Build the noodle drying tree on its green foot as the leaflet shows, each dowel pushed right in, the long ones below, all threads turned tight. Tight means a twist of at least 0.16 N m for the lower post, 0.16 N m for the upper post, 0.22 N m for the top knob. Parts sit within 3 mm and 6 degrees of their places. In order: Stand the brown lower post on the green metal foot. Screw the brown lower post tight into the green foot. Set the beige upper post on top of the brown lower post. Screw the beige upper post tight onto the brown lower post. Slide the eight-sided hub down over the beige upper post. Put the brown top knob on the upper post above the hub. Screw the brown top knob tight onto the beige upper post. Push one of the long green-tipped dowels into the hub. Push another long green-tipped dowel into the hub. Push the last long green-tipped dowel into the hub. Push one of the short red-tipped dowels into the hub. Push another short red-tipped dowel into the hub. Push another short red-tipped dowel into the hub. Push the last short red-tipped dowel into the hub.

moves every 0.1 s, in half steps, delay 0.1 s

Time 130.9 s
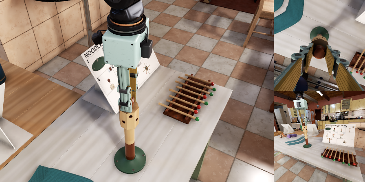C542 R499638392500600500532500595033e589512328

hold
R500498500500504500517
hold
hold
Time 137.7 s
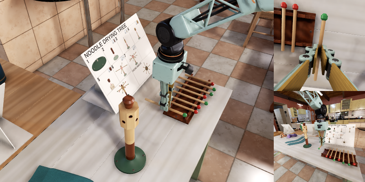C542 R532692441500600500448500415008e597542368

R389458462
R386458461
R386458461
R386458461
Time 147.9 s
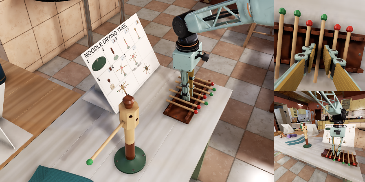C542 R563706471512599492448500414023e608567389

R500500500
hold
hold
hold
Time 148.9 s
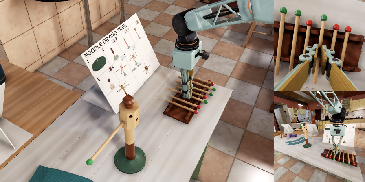C542 R562703471512599493452499412008e608566388

R442452472494450501500
R426452466494438501500
R415456460492430500500
R412458457491426498500
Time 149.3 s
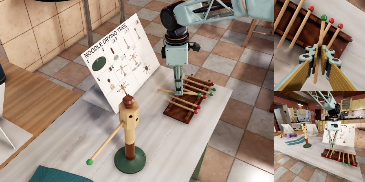C542 R547692463514599494496495400008e599562381

R410460457491424498500
R410458457491424498500
R412460459491424496500
R412460459491424496500
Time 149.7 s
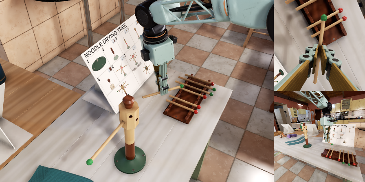C542 R530684456518598497544489411008e590563374

R410460457492424494500
R410458457494424493500
R410462457496424493500
R412460459496424493500
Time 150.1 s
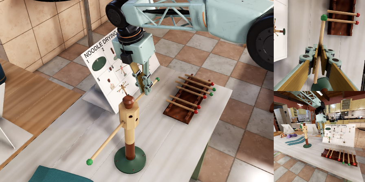C542 R511675447522597503584482449008e578569366

R414460456498426492500
R415460452500426492500
R419460445502424491500
R424458439502422491500
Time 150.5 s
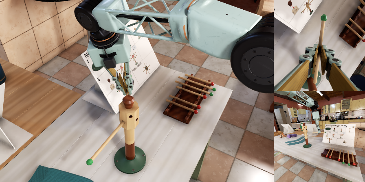C542 R493667437524596514597476501008e567571355

R429456434504424493500
R432458429505424495500
R438460426505426495500
R443462429505430497500
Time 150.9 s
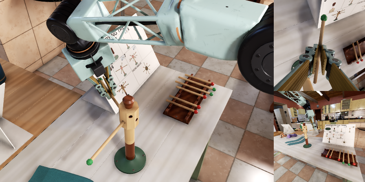C542 R479658423518594529580469551008e562558339

R457468438503442497500
R472476451502456500500
R487490468498474500500
R500496484498488500500
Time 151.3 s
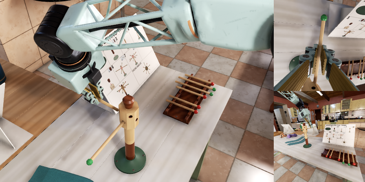C542 R471653411508592538553464577008e563541326

R503500493
hold
hold
hold
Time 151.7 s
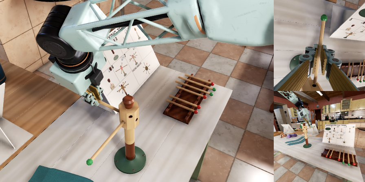C542 R471652409506593537551465578008e564538324

hold
R501500498
R505502497
R509500494
R511500493
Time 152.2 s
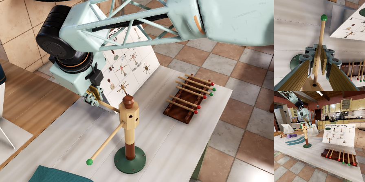C542 R471653409507593537551465578008e565537324

R511498493
R509500494
R511500493
R511500493
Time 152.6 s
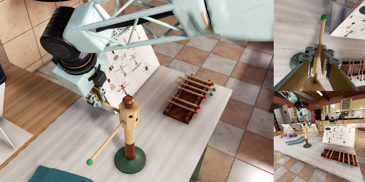C542 R473652408506593537552465578008e566535323

R511500493
R509500494
R511500493
R511500493
